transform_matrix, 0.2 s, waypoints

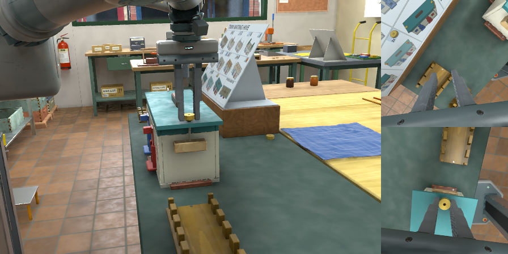R 397 -339 183, 0 1 -100, -99 17 0, 24. L 574 215 187, 0 0 -100, -81 -59 0, 33. Base. Camera 131 -1086 393, 32 90 -29, 94 -35 -3
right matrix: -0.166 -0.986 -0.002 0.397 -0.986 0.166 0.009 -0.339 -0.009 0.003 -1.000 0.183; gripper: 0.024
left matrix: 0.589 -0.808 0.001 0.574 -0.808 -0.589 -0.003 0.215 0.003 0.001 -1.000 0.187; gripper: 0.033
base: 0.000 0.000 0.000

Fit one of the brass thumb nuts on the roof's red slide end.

right matrix: -0.165 -0.986 -0.003 0.397 -0.986 0.165 0.010 -0.339 -0.009 0.004 -1.000 0.181; gripper: 0.039
left matrix: 0.589 -0.808 0.001 0.574 -0.808 -0.589 -0.003 0.215 0.003 0.000 -1.000 0.187
